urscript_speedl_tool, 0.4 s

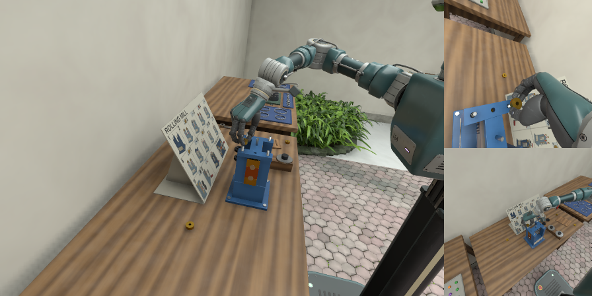R 100 356 694, 2 100 3, -78 3 -63, 18, tips 15 31 124, 24 62 125, 5 65 124, -10 43 56, -22 42 51. Base. Camera 1362, 4 49 87, 100 -8 0

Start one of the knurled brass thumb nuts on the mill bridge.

speedl(in_tool([-0.001, 0.001, 0.019, 0.00, 0.00, 0.00]), a=5)
rq_move(248)
set_thumb([0.000, 0.000, 0.000])
set_index([0.000, 0.000, 0.000])
set_middle([0.003, 0.001, 0.001])
set_ring([0.000, 0.000, 0.000])
set_little([0.000, 0.000, 0.000])
set_base([0.000, 0.000, 0.000])
